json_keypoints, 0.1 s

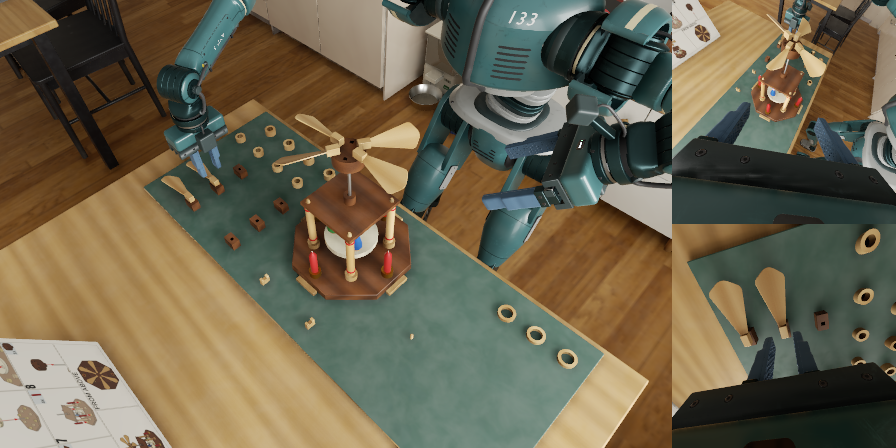R 575 -325 82, 0 1 -100, -100 1 0, 26. L 403 232 337, 24 -75 -62, -95 -31 1, 90. Base. Camera 864 421 833, -39 -46 -79, -72 69 -5
{"right": {"points": [575.3, -325.9, 201.9, 598.1, -325.3, 81.8, 551.9, -324.9, 81.9]}, "left": {"points": [374.8, 322.0, 411.2, 351.0, 214.7, 338.0, 455.7, 249.2, 336.4]}, "base": [0.0, 0.0, 0.000]}

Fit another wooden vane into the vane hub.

{"right": {"points": [575.4, -327.7, 200.0, 598.1, -326.9, 80.0, 552.0, -327.5, 80.1]}, "left": {"points": [374.8, 322.3, 411.1, 350.9, 214.9, 337.9, 455.7, 249.4, 336.3]}}
